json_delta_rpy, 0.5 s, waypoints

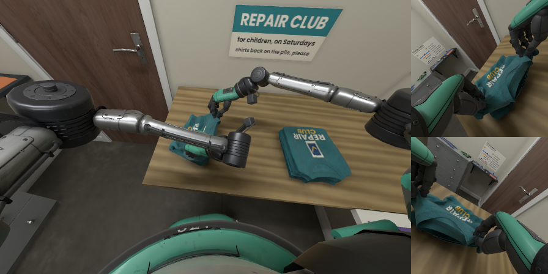R 528 -130 106, -2 16 -99, 37 92 14, 0, tips 14 43 123, 23 54 126, 5 58 124, -13 51 122, -28 52 109. L 365 -39 105, 16 3 -99, -73 -67 -13, 0, tips 14 -39 125, 20 -54 126, 3 -54 126, -13 -47 121, -28 -49 109. Base. Head -9 49. Camera 111 -12 533, 58 -10 -81, -15 -99 1

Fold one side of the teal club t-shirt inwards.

{"right": {"position": {"x": 10.6, "y": 20.6, "z": 62.5}, "rotation": {"roll": 4.2, "pitch": -1.3, "yaw": -2.3}, "thumb": {"thumb_x": 3.9, "thumb_y": 24.9, "thumb_z": -12.6}, "index": {"index_x": -4.1, "index_y": -17.8, "index_z": -8.1}, "middle": {"middle_x": 0.1, "middle_y": -6.4, "middle_z": -2.9}, "ring": {"ring_x": 0.1, "ring_y": -0.4, "ring_z": -0.2}, "little": {"little_x": 0.1, "little_y": 0.0, "little_z": 0.0}}, "left": {"position": {"x": 13.6, "y": 24.7, "z": 63.1}, "rotation": {"roll": 3.3, "pitch": -3.3, "yaw": -1.6}, "thumb": {"thumb_x": 4.7, "thumb_y": -34.1, "thumb_z": -15.9}, "index": {"index_x": -1.0, "index_y": 20.5, "index_z": -9.1}, "middle": {"middle_x": 1.1, "middle_y": 8.2, "middle_z": -4.0}, "ring": {"ring_x": 0.0, "ring_y": 0.2, "ring_z": -0.1}, "little": {"little_x": 0.3, "little_y": -0.1, "little_z": 0.0}}, "base": {"forward": 0.0, "left": -0.1, "turn_left": 0.0}}
